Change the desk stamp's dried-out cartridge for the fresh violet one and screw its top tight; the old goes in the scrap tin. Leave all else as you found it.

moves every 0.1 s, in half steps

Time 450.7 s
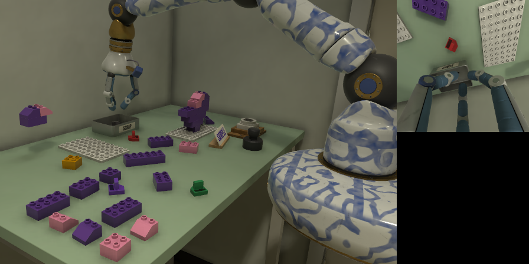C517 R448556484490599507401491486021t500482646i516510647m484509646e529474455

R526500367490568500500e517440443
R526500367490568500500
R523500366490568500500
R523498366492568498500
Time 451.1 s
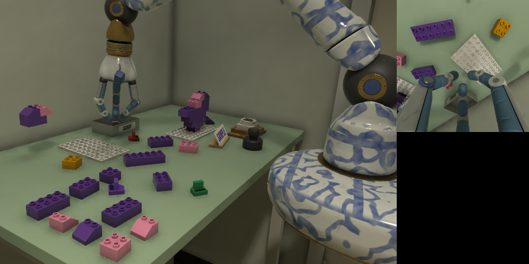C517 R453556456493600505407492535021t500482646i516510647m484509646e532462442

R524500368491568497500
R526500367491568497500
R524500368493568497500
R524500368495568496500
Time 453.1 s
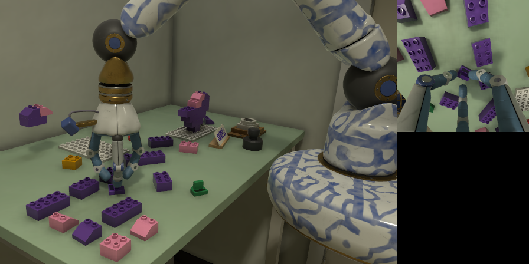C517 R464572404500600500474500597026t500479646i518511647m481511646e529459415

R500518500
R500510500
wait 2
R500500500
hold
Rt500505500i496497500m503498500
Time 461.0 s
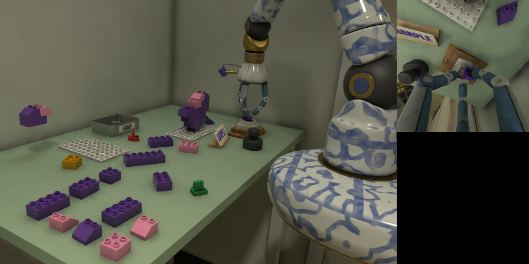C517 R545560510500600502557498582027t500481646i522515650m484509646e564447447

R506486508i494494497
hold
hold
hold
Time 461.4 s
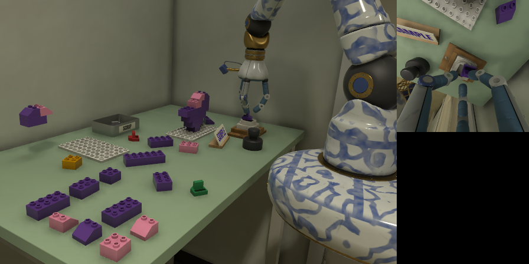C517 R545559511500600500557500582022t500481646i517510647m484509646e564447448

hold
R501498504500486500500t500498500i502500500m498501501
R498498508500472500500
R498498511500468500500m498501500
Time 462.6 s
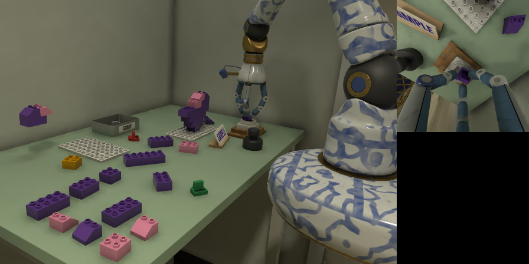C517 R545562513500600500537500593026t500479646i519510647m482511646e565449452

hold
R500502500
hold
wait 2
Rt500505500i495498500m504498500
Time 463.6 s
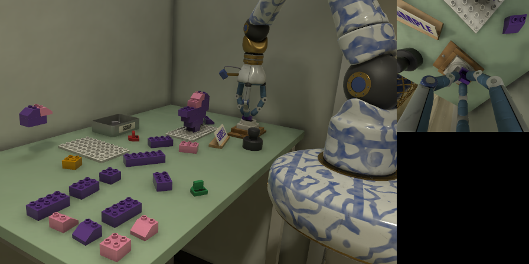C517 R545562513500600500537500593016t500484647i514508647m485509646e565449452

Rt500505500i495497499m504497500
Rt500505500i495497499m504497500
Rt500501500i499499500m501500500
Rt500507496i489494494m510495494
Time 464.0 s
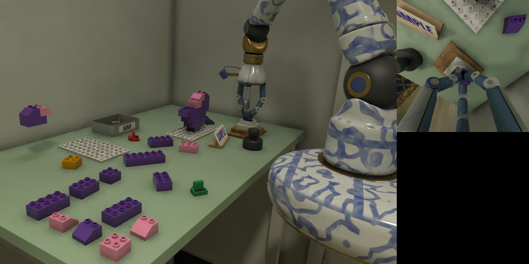C517 R545562513500600500537500593008t500489647i510506647m488506647e565449452

Rt500515491i480488485m520489486
Rt500520487i474485479m526486480
Rt500518488
R500498500t500517489i475487481m524487482
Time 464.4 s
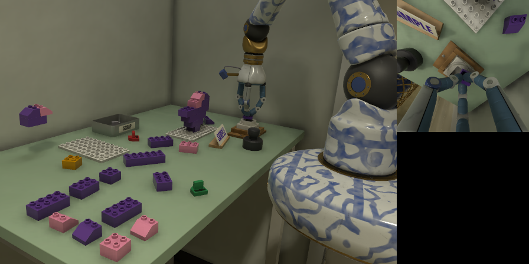C517 R545562513500600500537500593003t500492645i508504646m490505645e565449452

R500496500
R499494496500504500500
R499492491500514500500
R500494486500522500500
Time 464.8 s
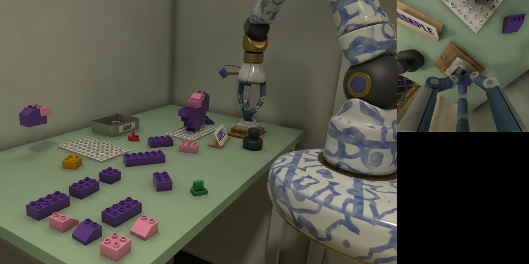C517 R545561512500600500541500591003t500492645i508504646m490505645e565448451

R500498483500526500500
R498500487500520500500
R498500494
hold
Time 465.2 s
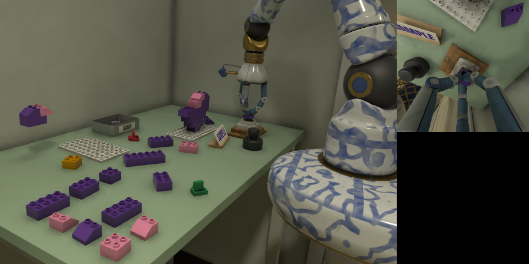C517 R545561510500600500553500585003t500492645i508504646m490505645e564447449

Rm525488483
hold
hold
R499502498502502499500
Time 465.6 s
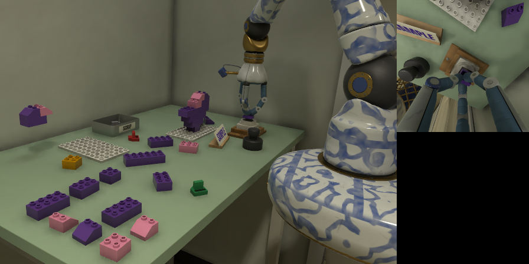C517 R545561510500600500553500585002t500492645i508504646m490505645e564447449

R498504497505502497500
R498506497
hold
R500504500
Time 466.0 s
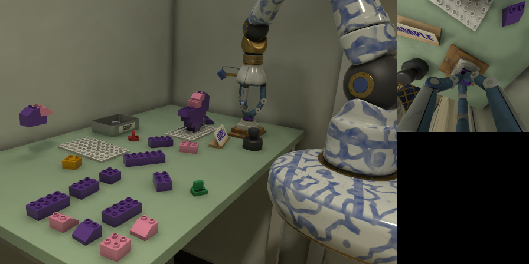C517 R544562509502600502554497584002t500492645i508504646m490505645e563447448

R500504500t500516490i474488481m525489482
R500506500
hold
R500504500
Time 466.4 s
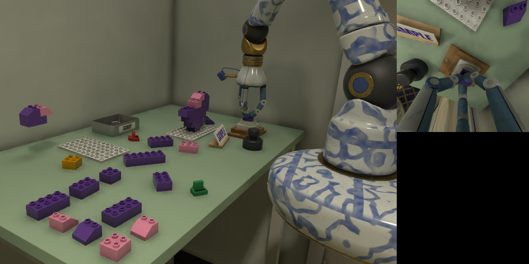C517 R544563509502600502554497584003t500492645i508504646m490505645e563448449

R500504500
hold
hold
R500502500
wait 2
R500504500
R500506500
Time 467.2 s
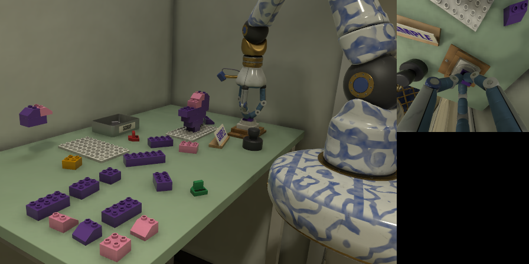C517 R544564509502600502554497584002t500492645i508504646m490505645e563448449

hold
Rm526490482
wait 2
Rt500508495i486494491m514495492
Rt500499500i499500500m500499500
Ri501500500m499500500
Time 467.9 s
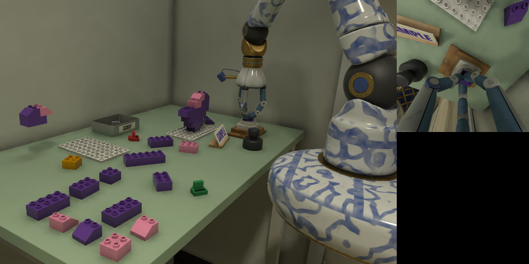C517 R544564509502600503554497584004t500491645i509505646m490505646e563448449

Rt500499500i501501500m499501500
Rt500498500i501501500m499501500
Rt500497500i502502500m498502500
Rt500493501i506504500m495504501
Ri507505500m493505501
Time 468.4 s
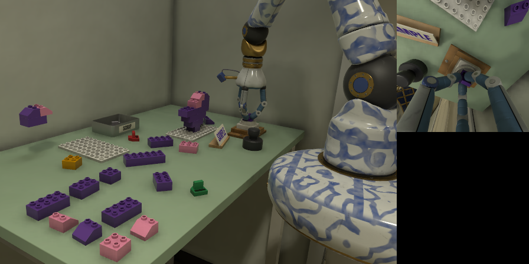C517 R544564509502600502554497584011t500486645i512506646m487507645e563448449

Rt500495501m493505501
Ri502502500m494505501
Rm495504501
hold
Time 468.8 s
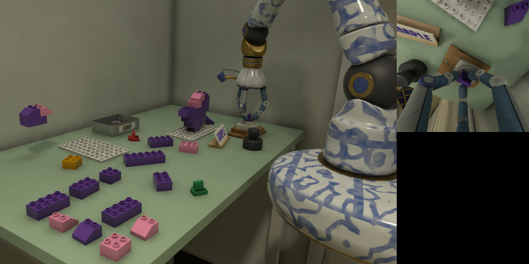C517 R544564509502600502554497584024t500482646i517510646m481512646e563448449

R500498500i499500501m502499501
R500496500m504497500
R500490500
R500484500
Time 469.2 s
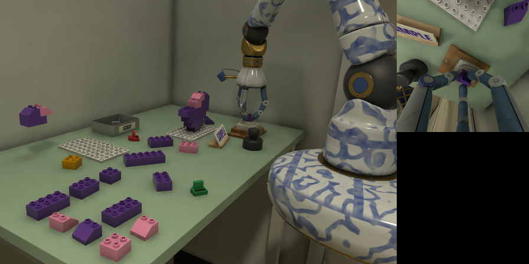C517 R544564509502600502554497584022t500482646i516510647m483510647e563448449

R502478503498502501500
R506476508497502502500
R507480510495500503500
hold
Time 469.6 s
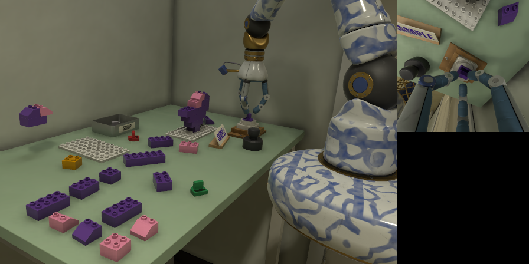C517 R545559510500600500554500584022t500482646i516510647m483510647e565447448

hold
hold
Rt500504500i495497500m504497500
hold
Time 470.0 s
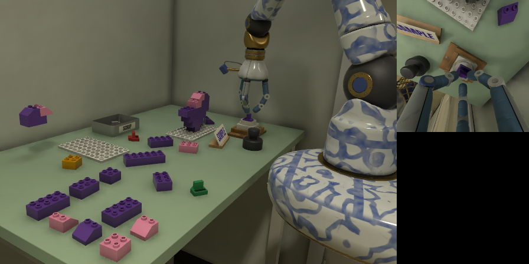C517 R545559511500600500554500584017t500484646i514509647m485509647e565447449

Rt500505500i495497499m504498500
Rt500505500i495497499m505498500
Rt500504500i495497500m504498500
Rt500505500m504497500
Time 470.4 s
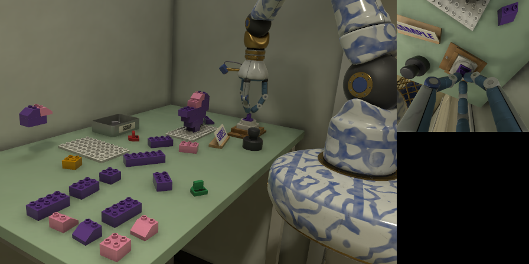C517 R545559511500600500554500584007t500489646i509506647m489506647e565447449

Rt500505500i496497500m505497500
Rt500505500i496497500m505497500
Rt500504500m505497500
Rt500504498i494496497m506497497
Rt500506497i493495496m507496496
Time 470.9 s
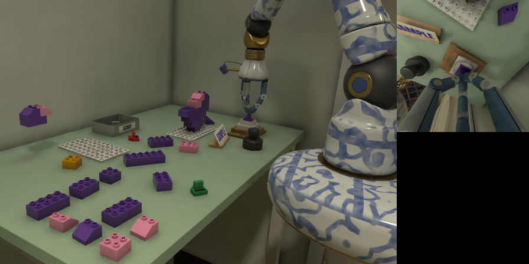C517 R545559511500600500554500584000t500493647i506504648m493504648e565447449

R500502500i492495496
R500504500
R500506500i493496496
R500510500
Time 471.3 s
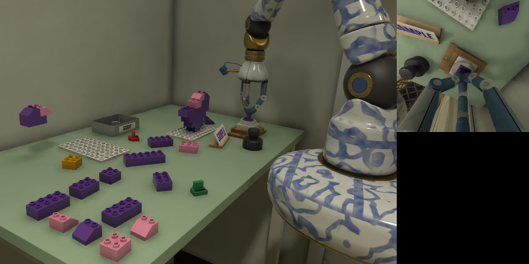C517 R545560511500600500554500584000t500493647i506504648m493504648e565447449

R500516500
R500520500
R500524500t500519489i477486482m523487483
R500526500t500531477i463478462m537479463
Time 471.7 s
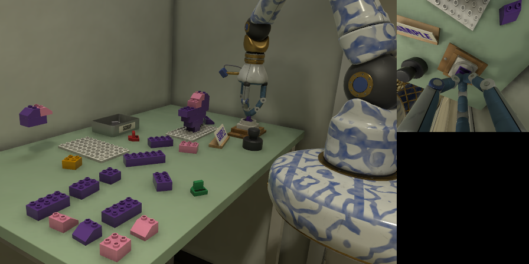C517 R545562511500600500554500584000t500494647i505503647m494503647e564448450

R502532499t500538468i458475448m542476449
R502534499
Rt500536469i459475450m541476451
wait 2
R502516499t500530475i463477458m537479459
R502500499499498498500t500506492i485490485m515491485
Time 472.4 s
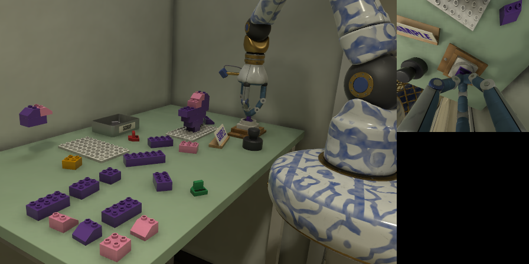C517 R545562511499600501554500584000t500495646i504504646m495503646e564448450

R501484494499490498500t500477501i518509500m482511500
R500470486500476500500t500465501i533519501m469519501
R500470471500446500500t500468503m470519503
R500484457499418498500t500482500i520512501
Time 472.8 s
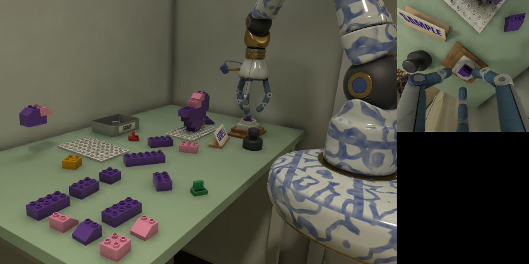C517 R545558508500600500536500593054t500463647i529517647m470517647e567446446

R496494447499400498500
R495498443500392500500t500498500
R495500443500388500500
R497500442499386498500
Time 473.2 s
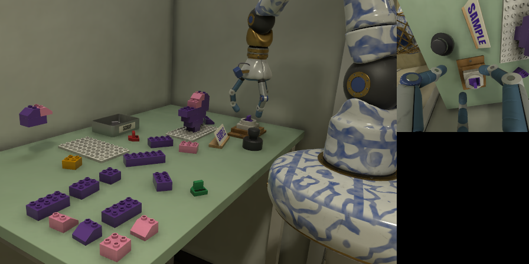C517 R544557496500600501461499592070t500457647i537522647m463521646e572442439

R497500442499386498500
R497502442499388498500
R496516445499394498500
R496530452499406498500
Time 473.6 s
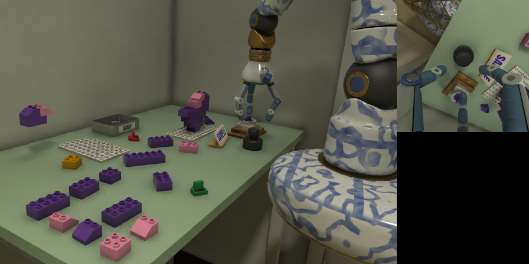C517 R544558484500600501407500535070t500457647i537522647m463522646e575439433

R496528466497432499500
R498516479497460499500
R499506491500484500500
R501502497500496500500
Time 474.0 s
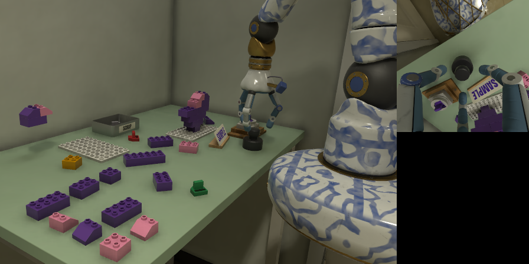C517 R543562479500600500400500502070t500457647i537522647m463522646e575439433

hold
hold
R503510501
R504524499
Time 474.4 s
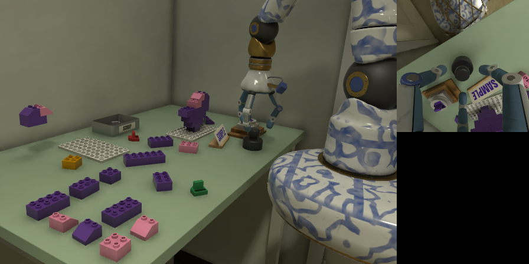C517 R544563478500600500400500502070t500457647i537522647m463522646e575440434

R503544501
R500556500
R500552500
R500538500
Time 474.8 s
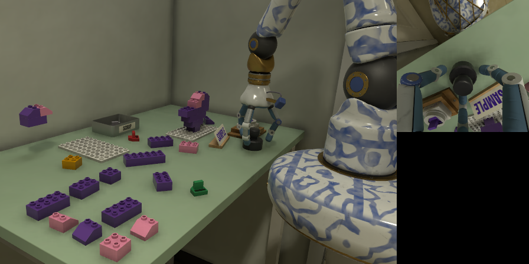C517 R544573479500600500400500502070t500457647i537522647m463522646e570443441

R500520500
hold
hold
hold
Rt500506500i495497500m505497500
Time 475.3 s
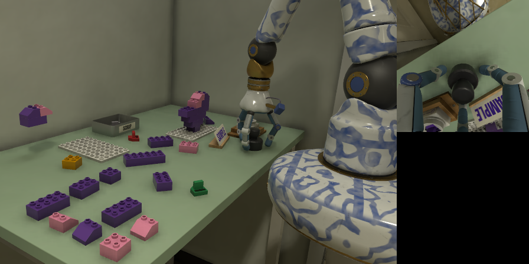C517 R544575479500600500400500502070t500457647i537522647m463522646e569444443

Rt500511500i490494500m510495500
Rt500505499i493496499m507496499
R500500500t500518494i477487491m523487491
Rt500501500i500499500m502498500
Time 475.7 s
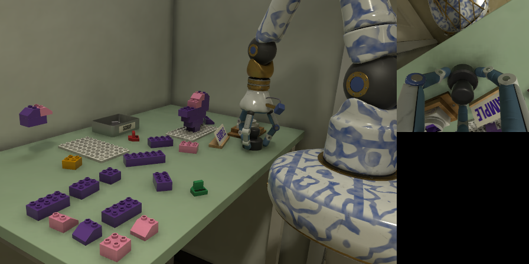C517 R544576479500600500400500502051t500466646i529517646m471517645e569444443

Rt500509498i489494497m511494497
Rt500523492i473484488m527485488
Rt500535483i459477473m540477473
Rt500532484i462478475m538478475
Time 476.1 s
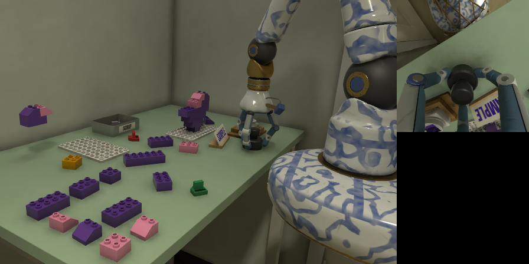C517 R544576479500600500400500502048t500468646i527516646m472517646e569444443

Rt500529487i466480479m535479479
Rt500526489i468481482m532480482
Rt500525490i470481483m531481483
Rt500524490i471482484m530482484
R500500500t500523491m529482485
R501490502500496500500i472483485
R501470504500492500500
